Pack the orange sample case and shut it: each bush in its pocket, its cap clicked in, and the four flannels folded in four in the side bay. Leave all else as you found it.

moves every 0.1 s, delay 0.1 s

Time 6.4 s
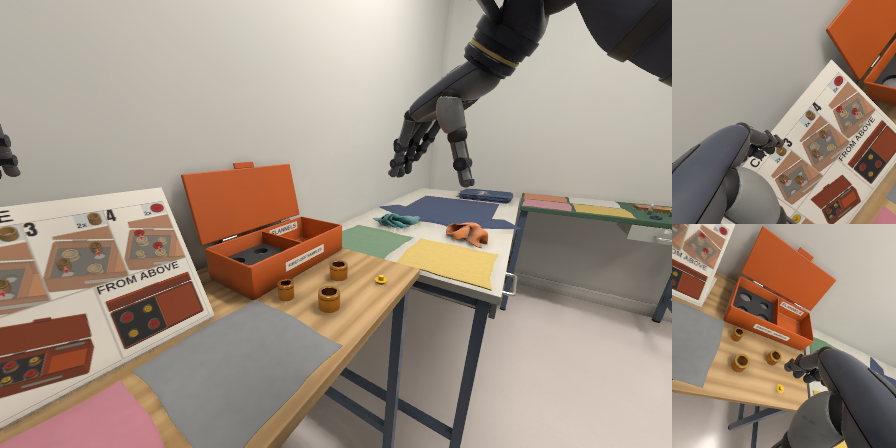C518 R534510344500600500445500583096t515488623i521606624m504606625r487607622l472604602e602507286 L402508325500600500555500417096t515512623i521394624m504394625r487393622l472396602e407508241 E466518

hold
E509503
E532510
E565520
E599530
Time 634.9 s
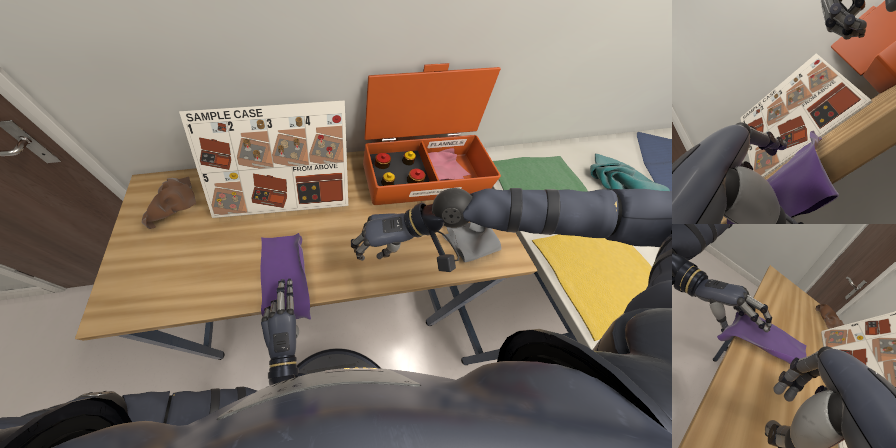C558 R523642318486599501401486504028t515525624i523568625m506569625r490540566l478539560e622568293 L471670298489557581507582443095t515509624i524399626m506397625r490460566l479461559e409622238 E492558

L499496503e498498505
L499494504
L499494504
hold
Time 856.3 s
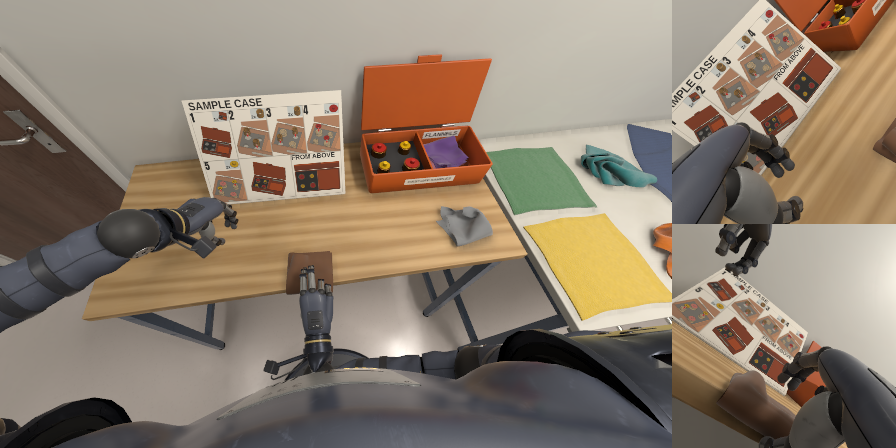C558 R485664308493558581495418557060t515509624i524584625m507584625r490540566l479539560e566630256 L438630327502600508470508405028t515475624i523432626m506431625r490460566l478461559e370578245 E492558

R499494501t500513500i500487500m500488500
R500495501t500501500i500499500m500499500
R500495501t501511498i499495499m500495498r500500499l500500499
R500494502t500502500i500497500m500496500r500500501l501500500
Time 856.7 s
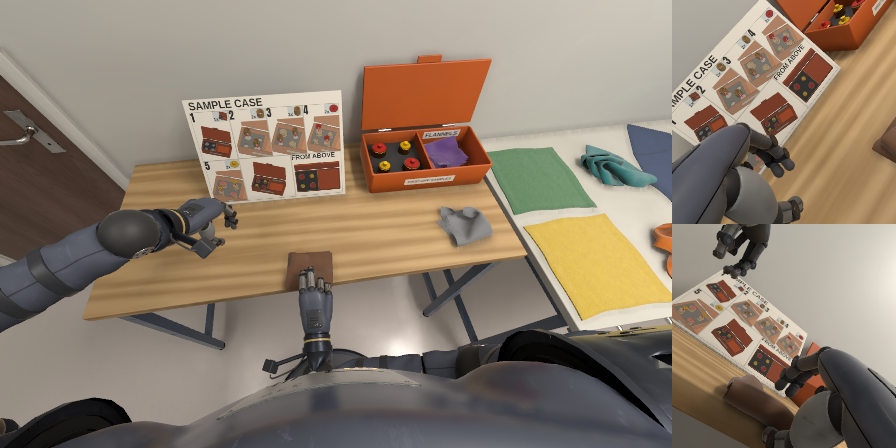C558 R485662308493558581495418557044t515517625i524576625m507576625r490540566l479539560e567630256 L438630327502600508470508405028t515475624i523432626m506431625r490460566l478461559e370578245 E492558

R500494502t500504500i500496500m500495500
R500496502t500501500i500501500m500500501r500500501
R500497503t501508499i500498500m500498499r500500499l500500499
R499498505r500500498l500501498
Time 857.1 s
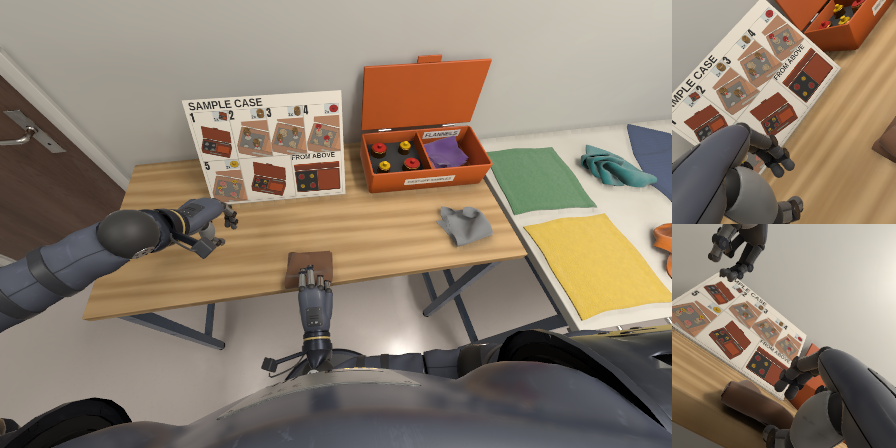C558 R484660309493558581495418558037t515520624i524572625m507572625r490540566l479539560e567630256 L438630326502600508470508405028t515475624i523432626m506431625r490460566l478461559e370578245 E492558

R499499505r500500497
Rt501510499r500501498 L500500501
Rt501511498i500499500m500499500l500500499
hold
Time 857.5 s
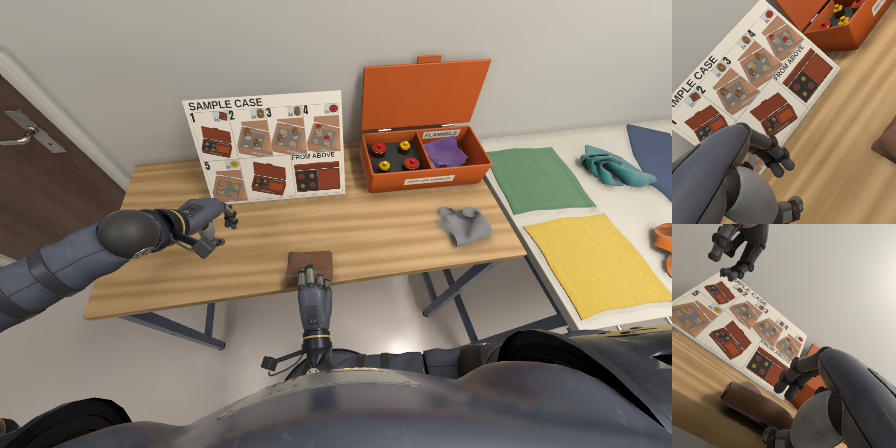C558 R484660310493558581495419558036t514519625i524570625m507569624r490540564l479540558e567630257 L438630327502600508470509405028t515475624i523432626m506431625r490460566l478461559e370578246 E492558

Ri500499500r500500499l500500499
Rm500499500
Rr500500499
R500500504
R500501503
Ri500499500
R500501503
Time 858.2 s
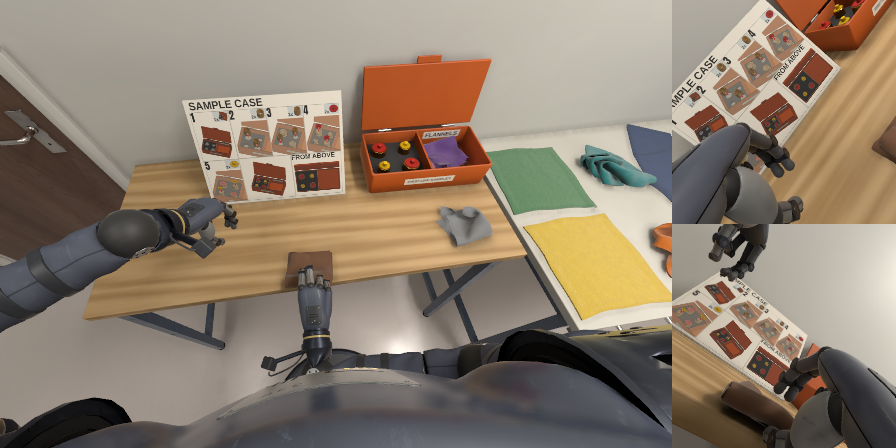C558 R484660309493558581495419558033t514520624i524569625m506568624r490541562l479540557e567630257 L438630327502600508470509405028t515475624i523432626m506431625r490460566l478461559e370578246 E492558

R500501502
R500501502t501510499
R500501502
R500501502t501509499m500499500
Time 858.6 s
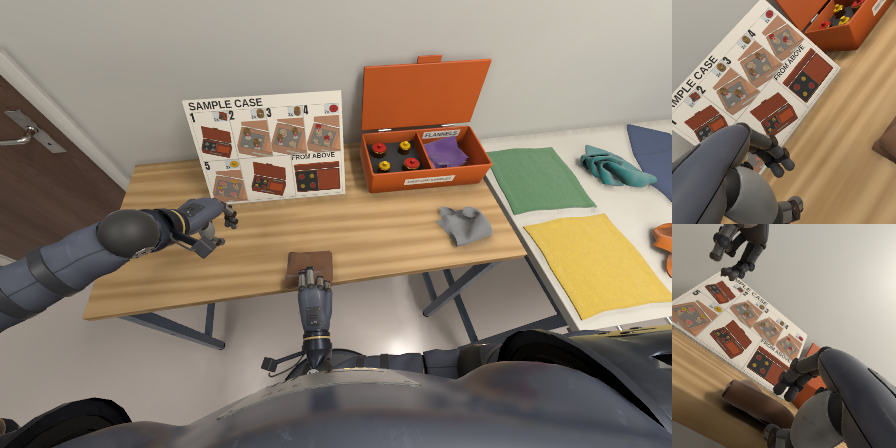C558 R484661309493558581495419558031t514522624i524568625m506568624r490541562l479540557e567630256 L438630327502600508470508405028t515475624i523432626m506431625r490460566l478461559e370578245 E492558

R500501502t501509499i500499500
R500501502
R500501501t501509499m500499500
R500501501i500499500m500499500
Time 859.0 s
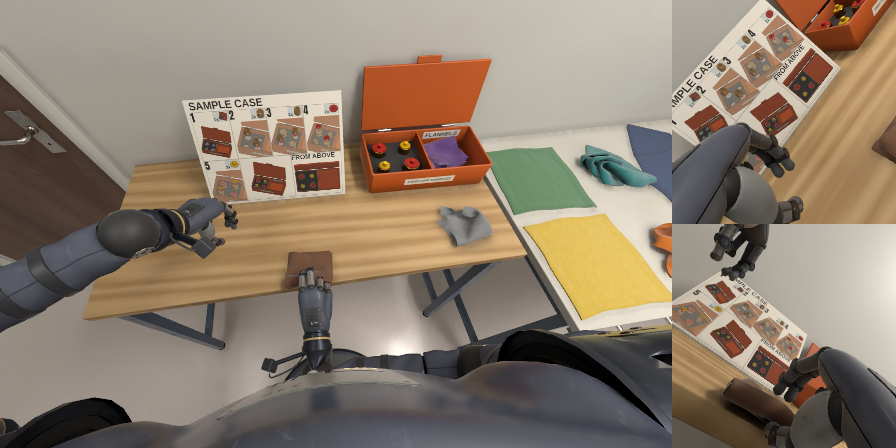C558 R484661309493558581495419558028t514524624i524567625m506567624r490541562l479540557e567630256 L438630327502600508470508405028t515475624i523432626m506431625r490460566l478461559e370578245 E492558

Rm500498500
Rt501508498i500498499
hold
Rt501508498i500499500m500499500
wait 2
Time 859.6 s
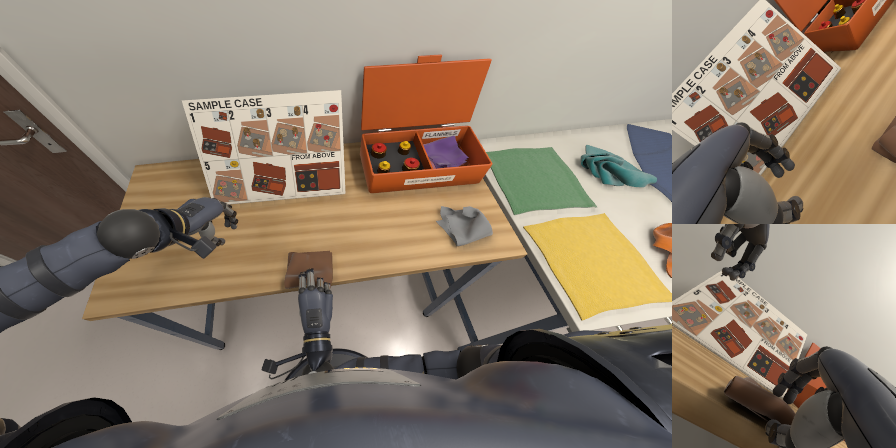C558 R484661308493558581495419558023t515526624i524564625m506564624r490541562l479540557e567630256 L438630327502600508470508405028t515475624i523432626m506431625r490460566l478461559e370578245 E492558

hold
Rt501508499i500499500
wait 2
Rt501509498i500499500m500499500
R500500503
Rm500499500
Rm500499500
Ri500499500
R500499503
R500498503
R500497504t501509498m500499500
R500497503
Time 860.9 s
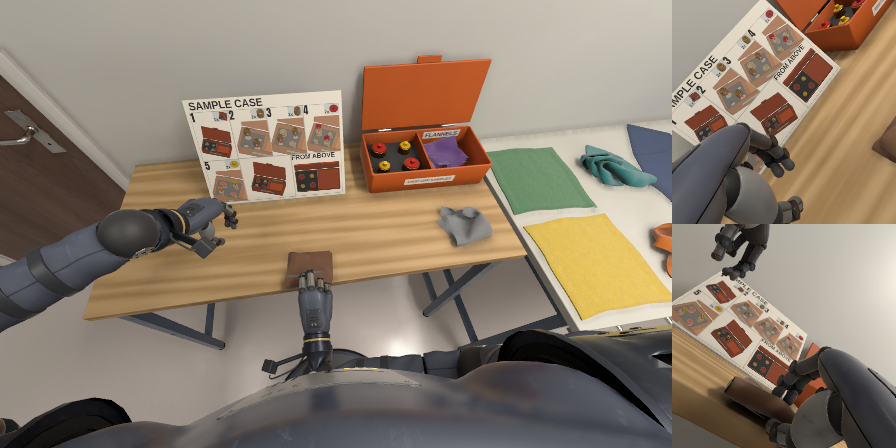C558 R484661309493558581495418557016t515532623i524563625m506563624r490541562l479540557e567630256 L438630327502600508470508405028t515475624i523432626m506431625r490460566l478461559e370578245 E492558

Rt500504500i500499500m500498500
R500499499t500505499i499498499
Rt500506499i499497499m500497499
Rt500508498i499496499m500496499l500500499
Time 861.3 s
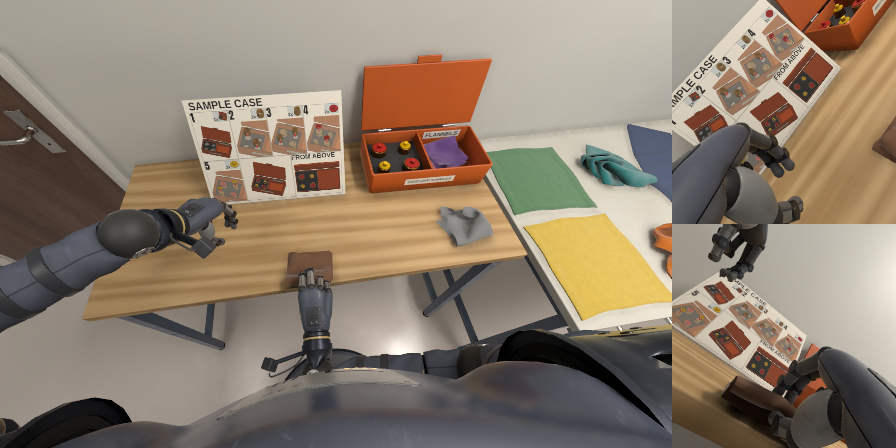C558 R484660309493558582495418557012t516536623i523562624m506562624r490541562l479540557e567630256 L438630327502600508470508405028t515475624i523432626m506431625r490460566l478461559e370578245 E492558

Rt500508498m500495499r500500499
Rt500508497i500495499m499495498
Rt500509497i500495499m499494498
Rt500510497i500494499
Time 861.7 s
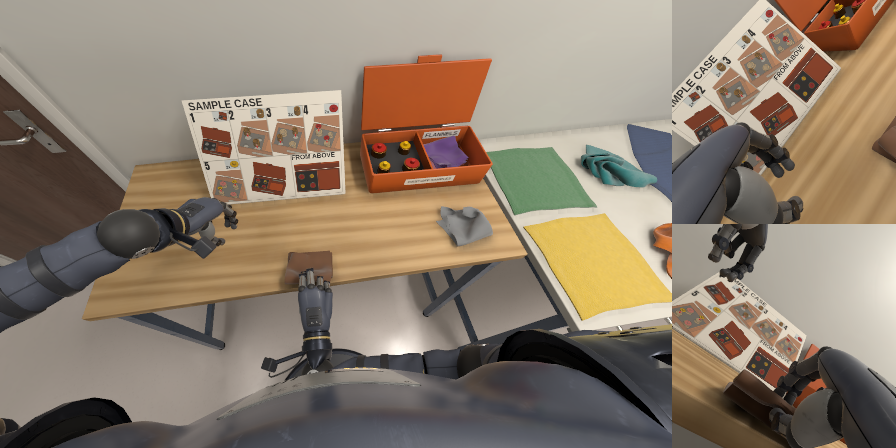C558 R484660309493558581495418557006t516539622i523560624m506560624r490541562l478540556e567630256 L438630327502600508470508405028t515475624i523432626m506431625r490460566l478461559e370578245 E492558

R500500500t500510497m500494498r500501499l501500499
Rt500512496i499493498m500493498
Rt500513495m500492497
Rt500514494i499492497m500492497
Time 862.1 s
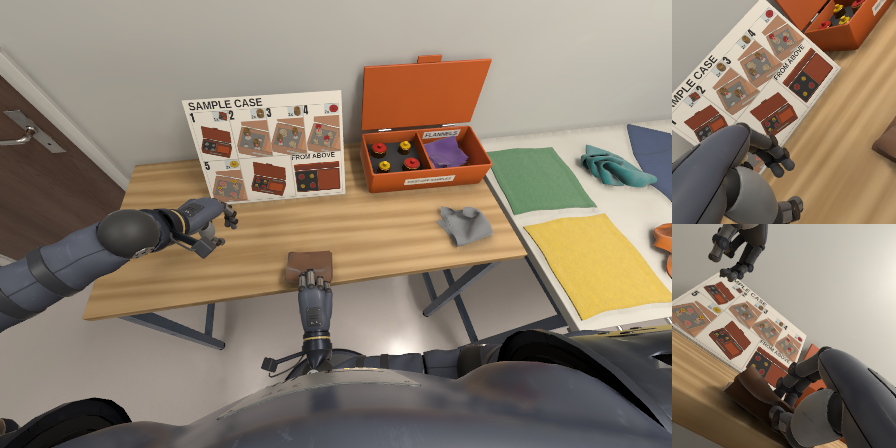C558 R484660309493558581495418557003t517540622i523558624m506558624r490541561l479540555e567630256 L438630327502600508470508405028t515475624i523432626m506431625r490460566l478461559e370578245 E492558

Rt500516493i499491497m500492496r500500499
Rt500517493m500492496l500501499
Rt500518493i498490497m499491496
Rt500519492i498490496m499490496
Rt500521491i498489496m499489496r499500499
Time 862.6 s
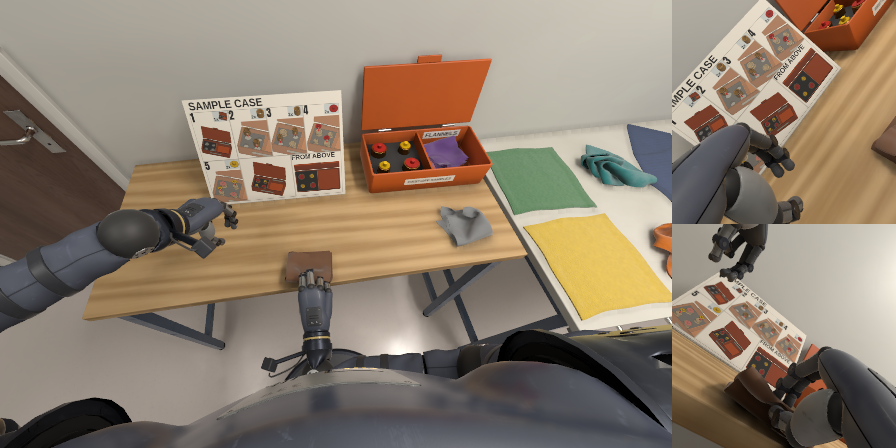C558 R484660309493558582495418557002t518540623i523558625m506557624r490541560l479541554e567630256 L438630327502600508470508405028t515475624i523432626m506431625r490460566l478461559e370578245 E492558

Rt501522490i498488495m499489495
Rt501523489i498487495m499488494r500501499l500500499
Rt501524489i498486495
Rt501525488m500487494r500501499
Rt501527487i498485494m500487493
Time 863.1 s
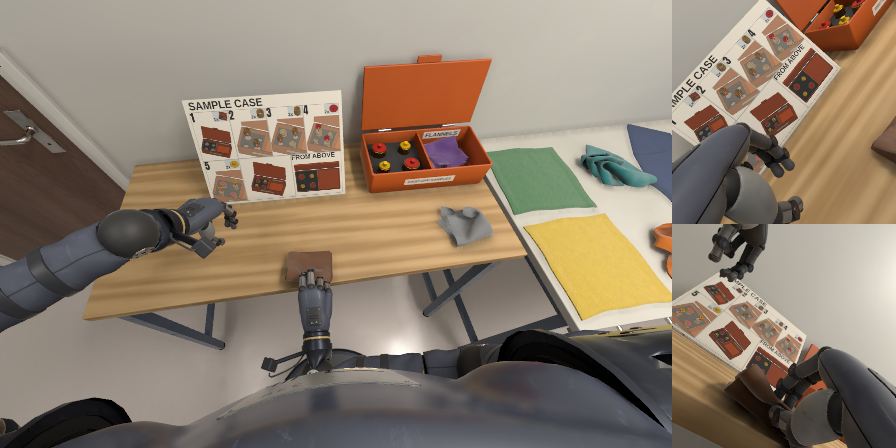C558 R484660309493558581495418557002t518540623i523558625m505557624r490542559l478541553e567630256 L438630327502600508470508405028t515475624i523432626m506431625r490460566l478461559e370578245 E492558

Rt502528486i497484494m500486493
Rt502529485i497484493r500500499
Rt502530484i497483493m499485492l500500499
Rt502532483i497482492m498485492
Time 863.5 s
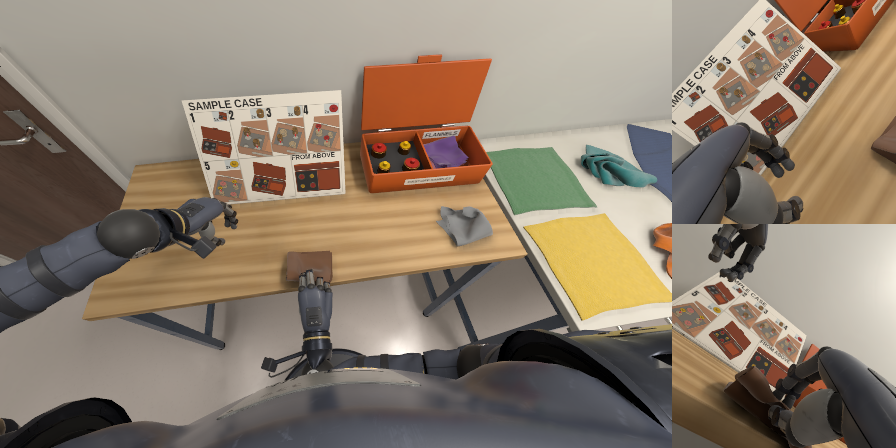C558 R484660309493558582495418557001t519540623i524558625m508556624r490542558l478541553e567630256 L438630327502600508470508405028t515475624i523432626m506431625r490460566l478461559e370578245 E492558

Rm496484492l500501499
R500499500t501534482i495481492r500501499
R500494502497500500500t501535481i495480491m495483491e503499505
R499487505493500499500t501536480i495479491
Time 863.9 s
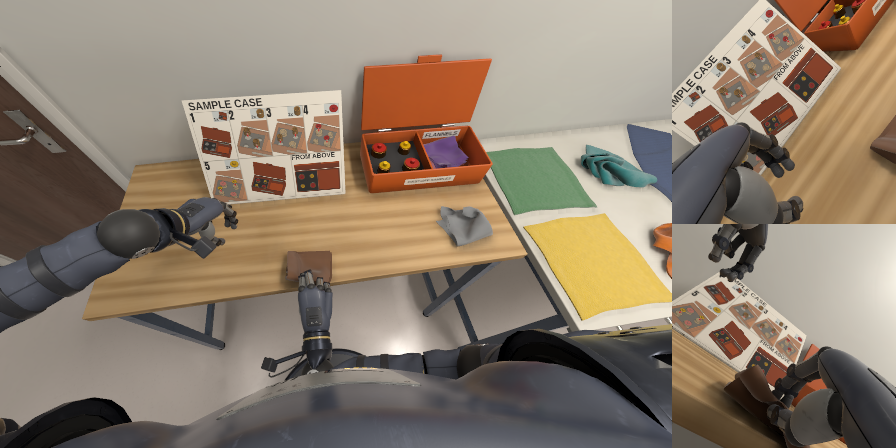C558 R484660309493558581495418558001t520541623i525558626m510555625r490543557l478542552e567630257 L438630327502600508470508405028t515475624i523432626m506431625r490460566l478461559e370578245 E492558

R499482508490500499500t501537479i495478490m495482490
R499479509489500499500t502538478m497481489r500500499l500500499
R499478509488500499500i497476489
R499478509488500499500m498481489
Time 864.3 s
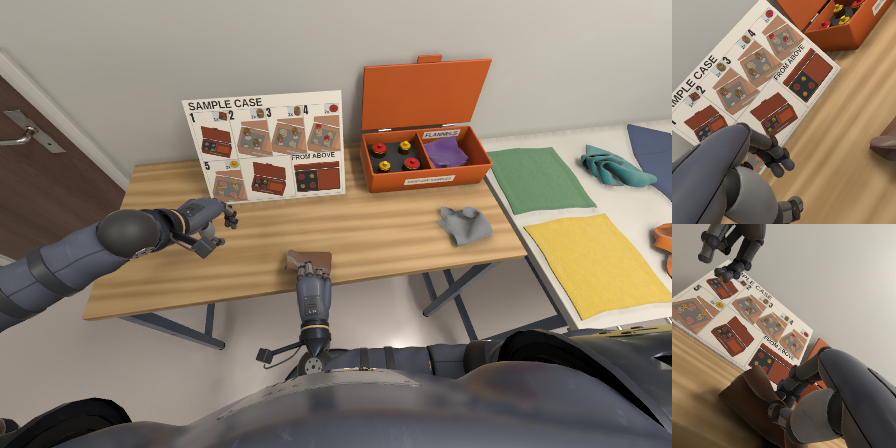C558 R484653312494569572494428569000t519542623i521559626m506555625r490543557l478542551e570629258 L438630327502600508470508405028t515475624i523432626m506431625r490460566l478461559e370578245 E492558

R501478510488500499500
R502478511488500499500t501538477
R503479511487500499500e497499510
R504479512487500499500m499482489
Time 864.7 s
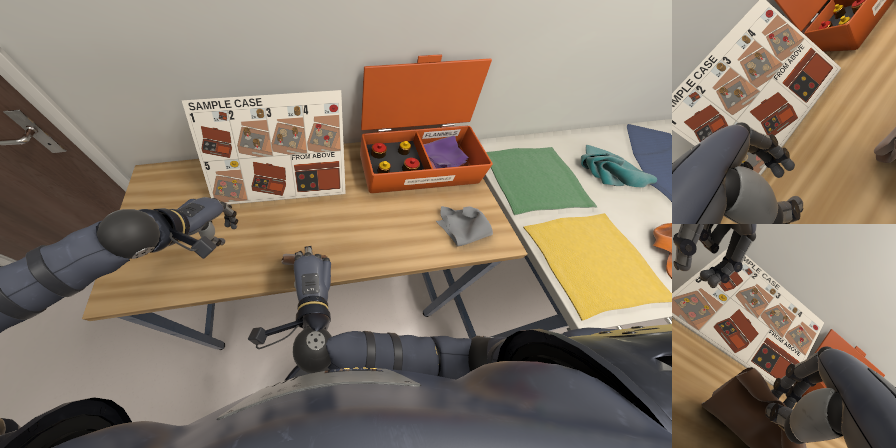C558 R484644316495581558493442581000t522541624i526558626m506553625r490543556l478542551e569629261 L438630327502600508470508405028t515475624i523432626m506431625r490460566l478461559e370578245 E492558

R505479513487500499500
R506480513487500498500
R507480513487499498500
R506481513487499499500
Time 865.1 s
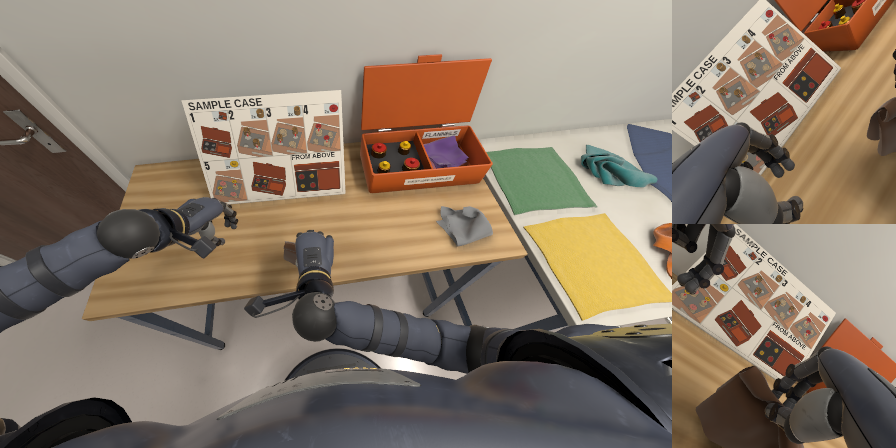C558 R486636320497591541491459591000t523541624i526557626m506552624r490543556l478542551e566628266 L438630327502600508470508405028t515475624i523432626m506431625r490460566l478461559e370578245 E492558

R505482512488500499500
R504485510489500499500
R503491506493500499500
hold
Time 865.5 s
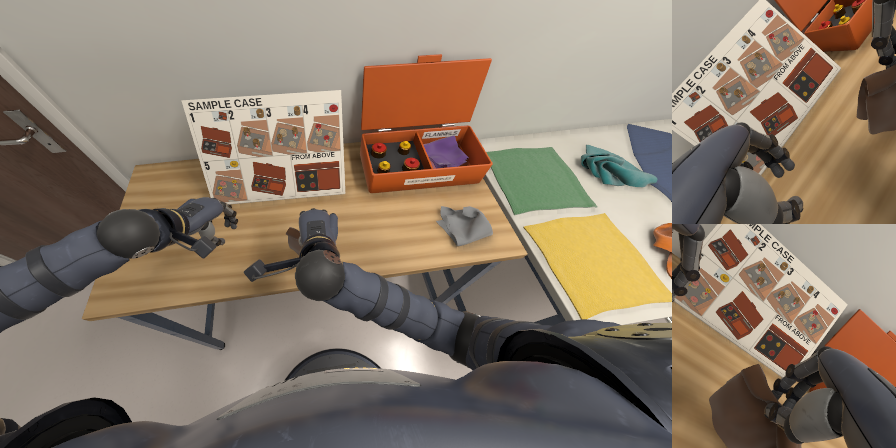C558 R489629324497597524490476596000t523540624i526557626m505552624r490543556l478542551e561627270 L438630327502600508470508405028t515475624i523432626m506431625r490460566l478461559e370578245 E492558

hold
hold
hold
hold
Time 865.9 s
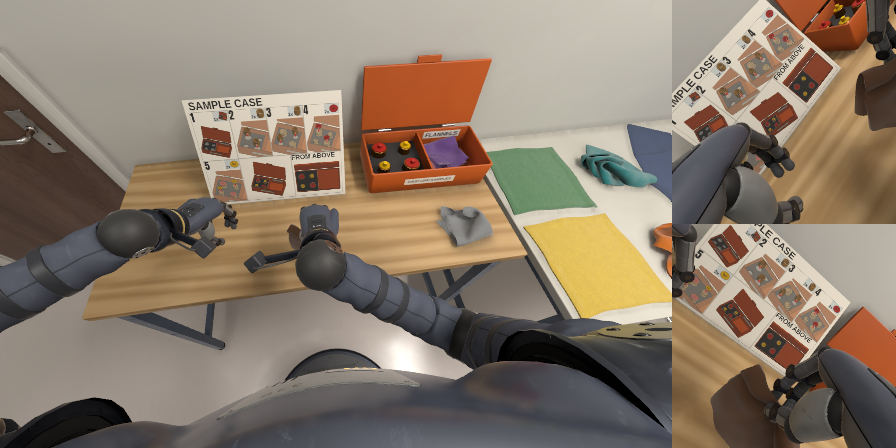C558 R489629325498597524490476597000t523540624i526557626m505551624r490543556l478542551e561627271 L438630327502600508470508405028t515475624i523432626m506431625r490460566l478461559e370578245 E492558

hold
hold
hold
hold
